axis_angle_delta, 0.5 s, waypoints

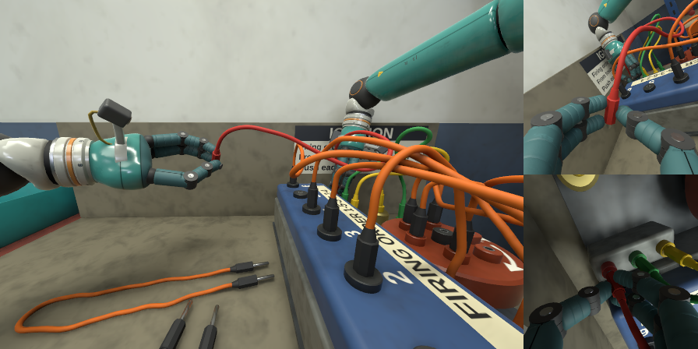R 595 -219 939, -14 29 -95, -94 26 22, 0, tips 0 -6 142, 12 11 146, -12 6 145. L 503 59 1026, 46 -89 -6, -74 -34 -58, 9, tips 0 13 146, 12 -11 146, -12 -13 146. Base. Head -4 13. Camera 199 -7 1070, 97 -7 -23, -7 -100 0

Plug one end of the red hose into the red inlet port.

right position: 0.0 0.0 -1.5; rotation: -0.67 0.74 -0.01 0.7; thumb: 0.0 1.9 -1.1; index: 0.0 -2.1 -1.0; middle: 0.0 -1.5 -0.7
left position: 0.1 0.0 0.0; gripper: 0.0; thumb: 0.0 -0.7 -0.2; index: 0.0 0.9 -0.4; middle: 0.0 0.4 -0.1
